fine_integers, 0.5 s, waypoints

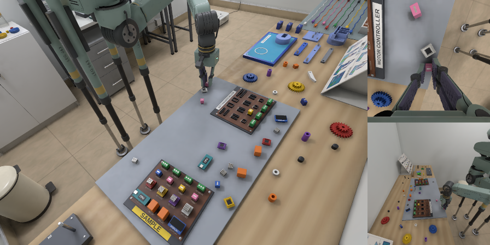R 541 136 37, 0 0 -100, -98 -19 0, 15. Base. Camera 931 -441 570, -47 47 -75, 78 61 -10
54086,13621,3716,-24201,20013,-12,1474,0,0,0

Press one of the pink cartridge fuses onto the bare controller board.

54087,13624,3720,-24200,20004,-16,712,2,-2,0
